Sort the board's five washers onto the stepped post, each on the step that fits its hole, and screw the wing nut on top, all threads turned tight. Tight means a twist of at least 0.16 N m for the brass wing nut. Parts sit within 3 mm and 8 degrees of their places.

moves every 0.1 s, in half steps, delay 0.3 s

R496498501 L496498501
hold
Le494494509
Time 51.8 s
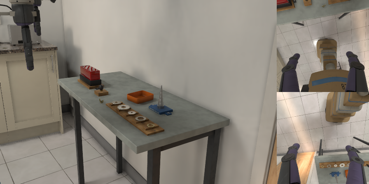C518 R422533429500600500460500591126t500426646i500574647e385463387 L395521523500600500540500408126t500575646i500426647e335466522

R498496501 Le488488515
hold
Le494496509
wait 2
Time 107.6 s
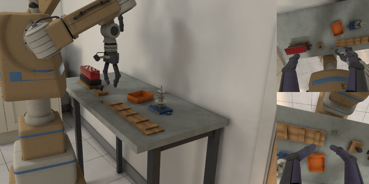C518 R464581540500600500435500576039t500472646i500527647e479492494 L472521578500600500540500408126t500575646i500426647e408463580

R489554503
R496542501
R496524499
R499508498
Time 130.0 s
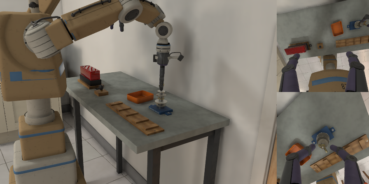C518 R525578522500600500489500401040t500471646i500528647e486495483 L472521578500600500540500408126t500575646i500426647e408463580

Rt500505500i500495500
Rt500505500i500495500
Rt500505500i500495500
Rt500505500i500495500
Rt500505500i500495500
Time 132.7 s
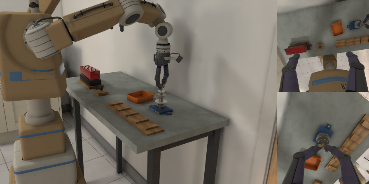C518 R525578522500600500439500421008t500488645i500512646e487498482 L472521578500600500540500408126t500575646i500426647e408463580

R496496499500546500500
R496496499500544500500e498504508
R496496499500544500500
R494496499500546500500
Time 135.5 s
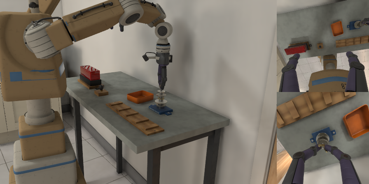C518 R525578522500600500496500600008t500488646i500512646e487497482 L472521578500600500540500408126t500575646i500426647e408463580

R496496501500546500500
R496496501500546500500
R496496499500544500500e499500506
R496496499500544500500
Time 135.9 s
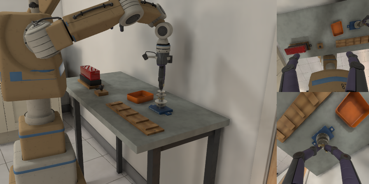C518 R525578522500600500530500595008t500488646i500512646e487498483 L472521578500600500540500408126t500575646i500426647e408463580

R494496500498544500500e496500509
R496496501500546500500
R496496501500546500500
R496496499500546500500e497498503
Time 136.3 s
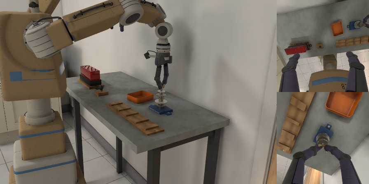C518 R525578522500600500561500580008t500487646i500512646e487498483 L472521578500600500540500408126t500575646i500426647e408463580

R496496501500544498500
R496496501500544498500
R496496499500546500500
R496496501500546500500
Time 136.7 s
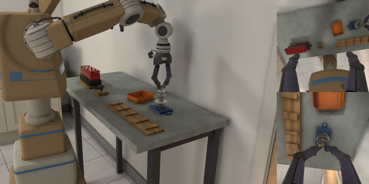C518 R525578522500600500584500554008t500487646i500512646e487497483 L472521578500600500540500408126t500575646i500426647e408463580

R496496501500544500500e498504508
R496496499500542500500
R496496501500526500500
hold
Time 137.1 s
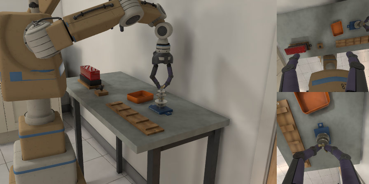C518 R525578522500600500598500522008t500487646i500512646e488499483 L472521578500600500540500408126t500575646i500426647e408463580

hold
Rt500509496i500487495
Rt500503499i500496499
Rt500499500i500501500
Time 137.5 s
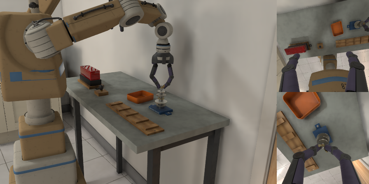C518 R525578522500600500600500506008t500487646i500512646e488499483 L472521578500600500540500408126t500575646i500426647e408463580

Rt500497500i500503500
Rt500495500i500505500
Rt500485500i500515500
Rt500483500
Rt500489500i500510500
Rt500497500
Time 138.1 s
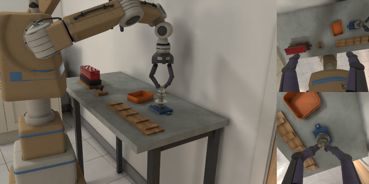C518 R525578522500600500600500506017t500483646i500516646e488499483 L472521578500600500540500408126t500575646i500426647e408463580

Rt500502500
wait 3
R496498499500458500500
R496498499500414500500
R494496499500400500500
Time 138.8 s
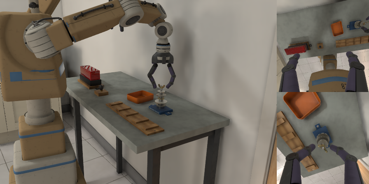C518 R525578522500600500600500506040t500471646i500528647e488499483 L472521578500600500540500408126t500575646i500426647e408463580

R494496499500398498500
R496496499500398498500
R496498499500398500500
R496498499500396500500e500504508
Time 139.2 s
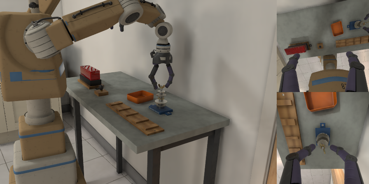C518 R524578522500600500578500563040t500471646i500528647e486496482 L472521578500600500540500408126t500575646i500426647e408463580

R498498500500398500500
R496498499500400500500e500506506
R496496501500396500500
R496496499500398500500e500506508
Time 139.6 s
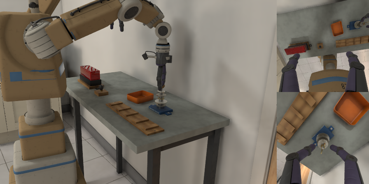C518 R525578522500600500511500599040t500471646i500528647e486494482 L472521578500600500540500408126t500575646i500426647e408463580

R496496499500398500500e502510507
R496498499500398500500e500508506
R496498499500398500500
R496498499500398500500e500506508
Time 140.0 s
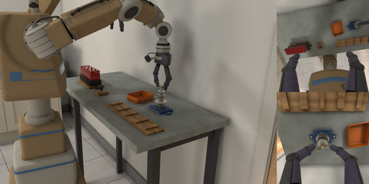C518 R525578522500600500437500578040t500471646i500528647e486495482 L472521578500600500540500408126t500575646i500426647e408463580

R496496501500402498500
R496498499500440498500
R496498499500482500500
hold
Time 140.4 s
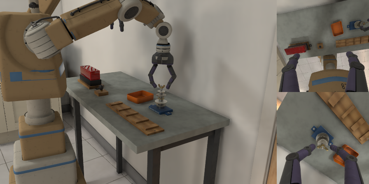C518 R525578522500600500401500511040t500471646i500528647e486494482 L472521578500600500540500408126t500575646i500426647e408463580

R496498499500500500500
Rt500505500i500495500
R498496501
Rt500505500
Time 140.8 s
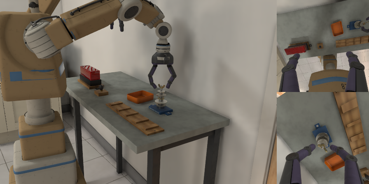C518 R525578522500600500400500494040t500471646i500528647e486494482 L472521578500600500540500408126t500575646i500426647e408463580

Rt500505500i500495500
Rt500505500i500495500
Rt500505500i500495500
Rt500505500i500495500
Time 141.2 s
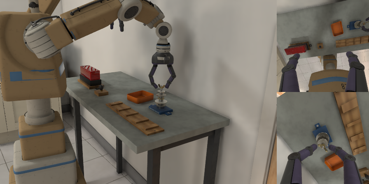C518 R525578522500600500400500494029t500477646i500523646e486494483 L472521578500600500540500408126t500575646i500426647e408463580

Rt500505500i500495500
Rt500505500i500495500
Rt500505500i500495500
Rt500505500i500495500
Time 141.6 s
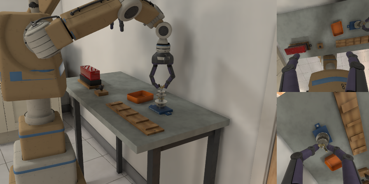C518 R525578522500600500400500494017t500483646i500517647e486494483 L472521578500600500540500408126t500575646i500426647e408463580

Rt500503499i500495498
Rt500507496i500488495
Rt500512494i500482491
hold
Rt500513495i500482492
hold
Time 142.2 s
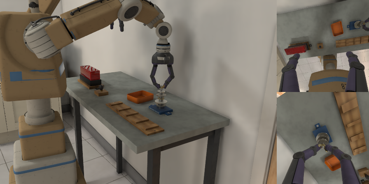C518 R525578522500600500400500494009t500487645i500513646e486494483 L472521578500600500540500408126t500575646i500426647e408463580

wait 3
R494494500
hold
hold
R496496501500520500500
R496496501500538500500
R496496501500546500500
R496496501500548500500
R496496501500546500500
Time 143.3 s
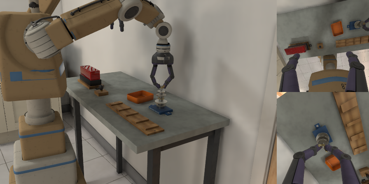C518 R525578522500600500400500504008t500488646i500512646e486494482 L472521578500600500540500408126t500575646i500426647e408463580

R496496501500544500500
R494496500500534500500
R496496501500492500500
hold
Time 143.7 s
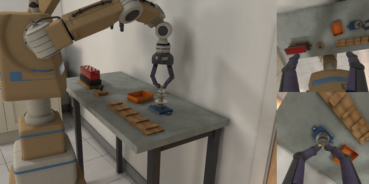C518 R525578522500600500407500537009t500487646i500512646e487496482 L472521578500600500540500408126t500575646i500426647e408463580

hold
hold
hold
Rt500509496i500488495
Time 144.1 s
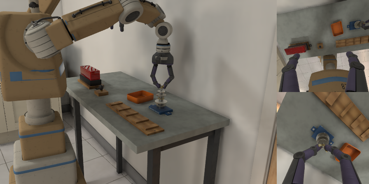C518 R525578522500600500407500537008t500488646i500512646e487496482 L472521578500600500540500408126t500575646i500426647e408463580

Rt500503499i500496499
Rt500499500i500501500
Rt500497500i500503500
Rt500494500i500505500
Rt500481499i500519500
Rt500483499i500521499
Rt500489500i500514500
Rt500498500i500504500
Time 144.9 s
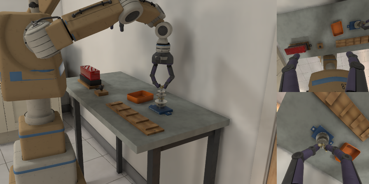C518 R525578523500600500407500537023t500479646i500519647e487496483 L472521578500600500540500408126t500575646i500426647e408463580

hold
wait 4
R496492499
R496478499
R496462499
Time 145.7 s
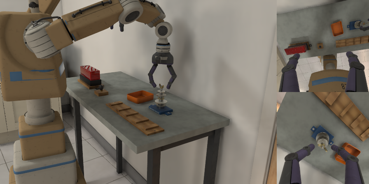C518 R525578522500600500407500537046t500469646i500531646e487496482 L472521578500600500540500408126t500575646i500426647e408463580

R492444498
R489430495
R480420491e471450501
R471418484
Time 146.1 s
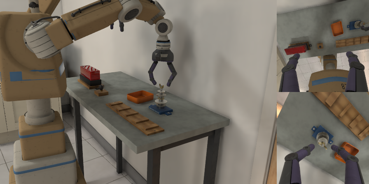C518 R525572522500600501407500537046t500469646i500531646e485492483 L472521578500600500540500408126t500575646i500426647e408463580

R469428484
R472442487e472462495
R478456488
R484470492
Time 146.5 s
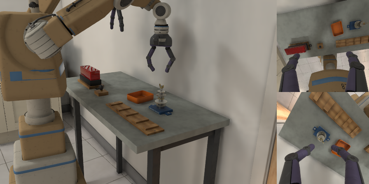C518 R521555520501600501407500537046t500469646i500531646e479481480 L472521578500600500540500408126t500575646i500426647e408463580

R490484498
R494494499
hold
hold
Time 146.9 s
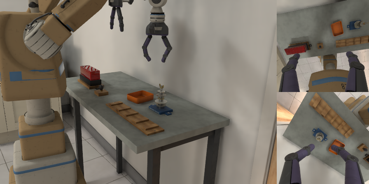C518 R517547518500600501407500537046t500469646i500531646e475476479 L472521578500600500540500408126t500575646i500426647e408463580

hold
hold
R496500499
hold
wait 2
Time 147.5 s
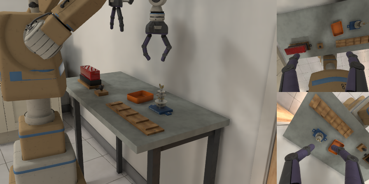C518 R517547518500600500407500537046t500469646i500531646e475476479 L472521578500600500540500408126t500575646i500426647e408463580

hold
hold
hold
hold
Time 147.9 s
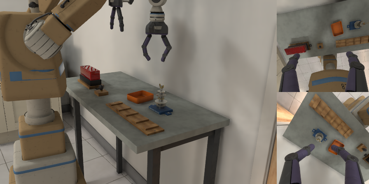C518 R517547518500600500407500537046t500469646i500531646e475476479 L472521578500600500540500408126t500575646i500426647e408463580

hold
hold
hold
hold
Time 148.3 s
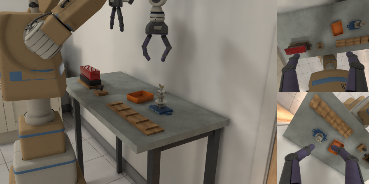C518 R517547518500600500407500537046t500469646i500531646e475476479 L472521578500600500540500408126t500575646i500426647e408463580

done
